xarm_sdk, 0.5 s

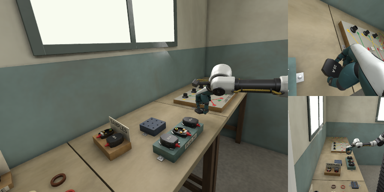R 453 -452 63, 0 0 -100, 61 -79 0, 26, tips 15 18 124, 15 75 125, 6 44 66, -9 40 59, -21 39 54. Base. Camera 374 273 375, 48 -83 -30, -88 -47 -9
arm.set_servo_cartesian([452.7, -451.7, 62.5, 179.8, -0.2, 37.6])
arm.set_gripper_position(235)
arm.move_thumb(15.2, 17.6, 124.1)
arm.move_index(15.0, 74.6, 125.4)
arm.move_middle(6.2, 43.6, 66.2)
arm.move_ring(-9.4, 39.8, 58.9)
arm.move_little(-20.9, 39.2, 53.5)
base.move(0.0, 0.0, 0.0)

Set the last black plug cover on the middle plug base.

arm.set_servo_cartesian([469.4, -389.0, 90.1, 179.9, 0.0, 75.1])
arm.set_gripper_position(106)
arm.move_thumb(16.3, 39.5, 119.2)
arm.move_index(17.9, 51.8, 119.4)
arm.move_middle(6.2, 44.6, 62.7)
arm.move_ring(-10.0, 42.5, 56.2)
arm.move_little(-20.9, 40.2, 51.5)
base.move(0.1, -0.3, 0.0)
